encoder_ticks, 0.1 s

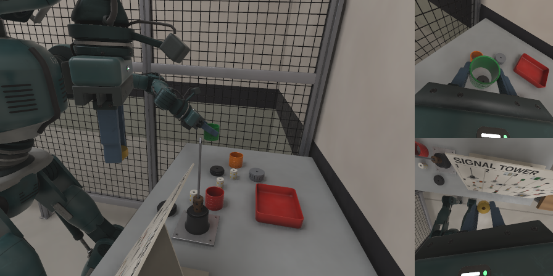R joints 111 45 -89 88 105 -106 -157, 484 -245 1084, 0 1 -100, 37 -93 -1, 27. L joints 71 55 -80 120 22 -91 -90, 534 293 936, 72 39 -58, 47 -88 -1, 56. Torso joints 347. Base. Camera 657 -506 1217, -16 92 -36, 98 19 5
3310,2562,1033,3048,3242,843,266,27,2850,2678,1135,3411,2304,1009,1029,56,347,0,0,2048

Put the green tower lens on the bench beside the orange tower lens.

3310,2562,1033,3048,3242,843,266,0,2805,2729,1126,3384,2274,1051,1063,45,347,0,0,2048
